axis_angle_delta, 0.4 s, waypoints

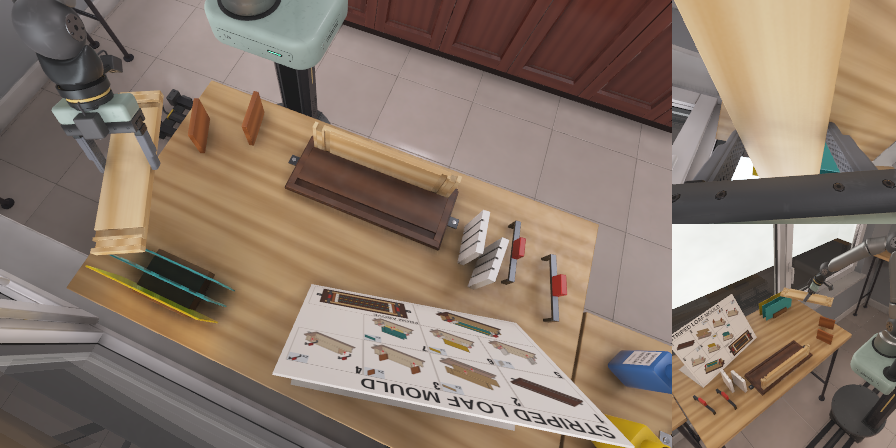R 587 64 156, 37 19 -91, -46 89 0, 83. Base. Camera 720 532 701, -31 -12 -94, -40 92 1

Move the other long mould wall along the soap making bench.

position: -0.3 -6.4 -1.2; rotation: -0.01 -0.01 -1.00 24.0; gripper: 7.3
base: 0.0 0.0 0.0
